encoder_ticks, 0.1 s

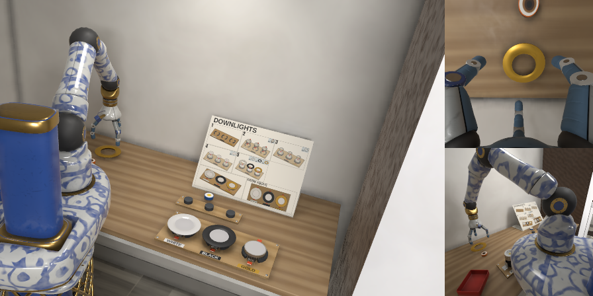R joints -9 48 -8 89 9 44 -47, 579 28 83, -1 0 -100, 72 70 -1, 121, tips 0 -68 147, 59 34 147, -59 34 147. Torso joints 591. Base. Camera -986 -443 899, 89 -1 -45, 5 -99 13
1948,2595,1953,3061,2149,2549,1508,121,0,-68,147,59,34,147,-59,34,147,591,0,0,2048

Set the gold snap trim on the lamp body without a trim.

1944,2645,1961,3030,2153,2525,1517,122,0,-69,147,60,35,147,-60,34,147,591,0,0,2048
